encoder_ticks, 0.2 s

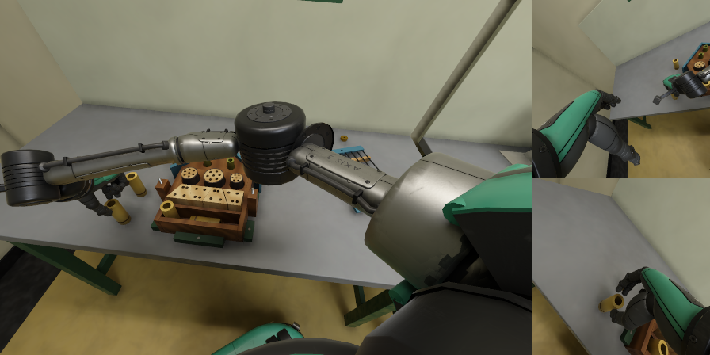R joints 84 -5 -93 70 43 -86 93, 533 133 81, 0 0 -100, 97 -24 0, 34, tips 15 23 124, 24 71 126, 6 73 125, -10 40 65, -22 39 59. L joints 108 85 -62 117 94 -91 24, 410 331 396, 0 0 -100, -99 16 0, 96, tips 15 12 123, 21 -106 124, 4 -106 125, -13 -107 122, -28 -104 102. Torso joints 272. Base. Head -28 43. Camera 114 -39 505, 58 -34 -74, -46 -88 4
3004,1989,992,2843,2536,1075,3108,34,15,23,124,24,71,126,6,73,125,-10,40,65,-22,39,59,3276,3011,1339,3378,3122,1012,2326,96,15,12,123,21,-106,124,4,-106,125,-13,-107,122,-28,-104,102,272,0,0,2048,1731,2537

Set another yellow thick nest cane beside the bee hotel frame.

3000,1989,990,2840,2532,1079,3110,28,15,28,123,24,67,125,6,69,124,-10,40,64,-21,39,58,3277,3011,1339,3378,3122,1012,2326,96,15,12,123,21,-106,124,4,-106,125,-13,-107,122,-28,-104,102,272,0,0,2048,1732,2537
